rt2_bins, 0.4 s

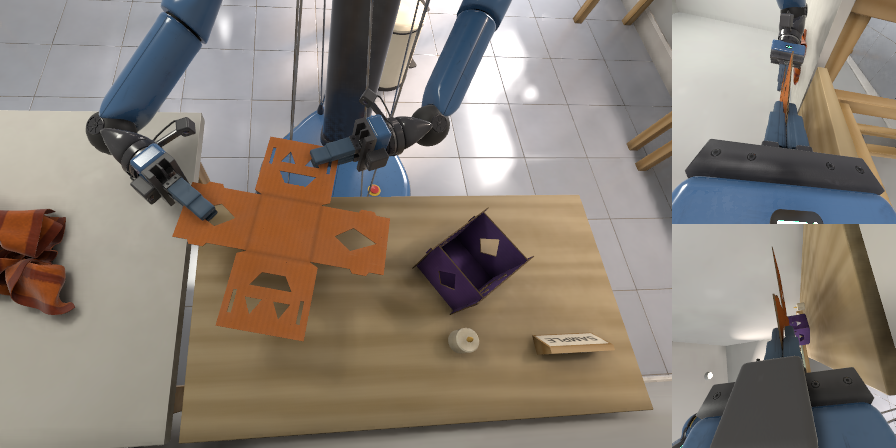R 523 -189 88, 50 87 0, 0 0 -100, 6. L 388 -29 86, 52 -85 1, 2 0 -100, 6. Base. Camera 731 13 620, -39 1 -92, -16 98 8

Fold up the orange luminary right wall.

0 128 128 128 128 128 128 255 131 128 146 127 186 128 254 128 128 128
